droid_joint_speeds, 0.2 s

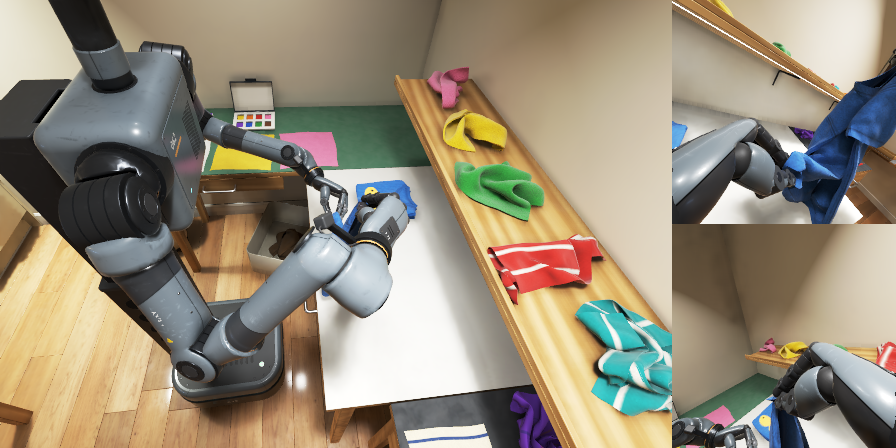R joints 9 23 20 133 88 -86 25, 468 -165 1274, -13 82 -56, 89 35 30, 0, tips 14 40 124, 24 50 125, 6 54 126, -13 48 121. L joints -9 35 -26 120 75 -31 19, 447 36 1001, -10 -90 -42, -99 15 -8, 0, tips 17 -37 124, 24 -51 125, 6 -51 126, -13 -48 121. Torso joints 813. Base. Camera 328 -573 1721, 13 63 -77, 99 -14 5

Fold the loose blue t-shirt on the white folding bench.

[-0.22, -0.02, 0.07, -0.10, 0.01, -0.02, -0.11, 1.00, 0.000, 0.000, 0.000, 0.000, 0.000, 0.000, 0.000, 0.000, 0.000, 0.000, 0.000, 0.000, 0.04, 0.26, 0.25, 0.40, 0.02, -0.22, 0.23, 1.00, 0.000, 0.000, 0.000, 0.000, 0.000, 0.000, 0.000, 0.000, 0.000, 0.000, 0.000, 0.000, 0.000, 0.000, 0.000, 0.00]
